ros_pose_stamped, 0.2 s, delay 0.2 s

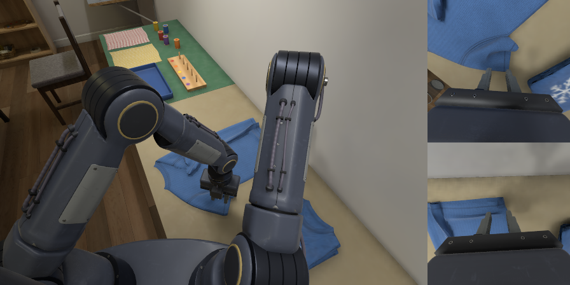R 550 -385 849, 9 -15 -98, -89 -46 -1, 32. L 339 -140 853, 1 1 -100, -29 -96 -1, 32. Base. Camera -38 -123 1559, 66 0 -75, -3 -100 -2
right_pose: {position: {x: 0.5496, y: -0.3845, z: 0.8495}, orientation: {x: 0.851, y: -0.517, z: 0.080, w: 0.042}}
right_gripper: {position: 0.0324}
left_pose: {position: {x: 0.3389, y: -0.1404, z: 0.8531}, orientation: {x: -0.989, y: 0.148, z: -0.006, w: 0.005}}
left_gripper: {position: 0.0317}
base: {forward: 0.0000, left: 0.0000, turn_left: 0.000}

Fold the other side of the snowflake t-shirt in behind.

right_pose: {position: {x: 0.5497, y: -0.3866, z: 0.8461}, orientation: {x: 0.852, y: -0.517, z: 0.077, w: 0.044}}
left_pose: {position: {x: 0.3386, y: -0.1440, z: 0.8485}, orientation: {x: -0.991, y: 0.134, z: -0.003, w: 0.001}}
base: {forward: 0.0001, left: 0.0000, turn_left: 0.000}
